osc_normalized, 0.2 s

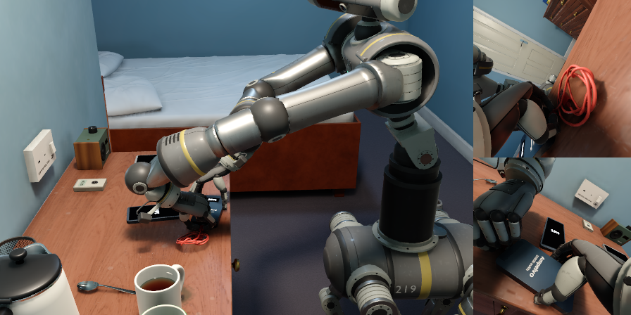R 623 199 14, 3 22 -97, 99 -14 0, 60, tips 12 -1 104, 17 72 105, 3 72 105, -11 72 102, -24 71 92. L 636 295 4, -18 -31 -93, 98 -15 -14, 0, tips 13 -30 91, 15 -48 94, 5 -38 53, -9 -36 47, -18 -35 43. Camera 561 1329 653, -1 -91 -41, -100 2 -2

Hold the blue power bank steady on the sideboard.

[0.000, 0.000, 0.000, 0.000, 0.000, 0.000, -0.12, 0.000, 0.000, 0.000, 0.000, 0.000, 0.000, 0.000, 0.000, 0.000, 0.000, 0.000, 0.000, 0.000, 0.000, 0.000, 0.002, -0.011, -0.005, 0.000, 0.000, 0.000, 1.00, 0.000, 0.000, 0.000, 0.000, 0.000, 0.000, 0.000, 0.000, 0.000, 0.000, 0.000, 0.000, 0.000, 0.000, 0.000]
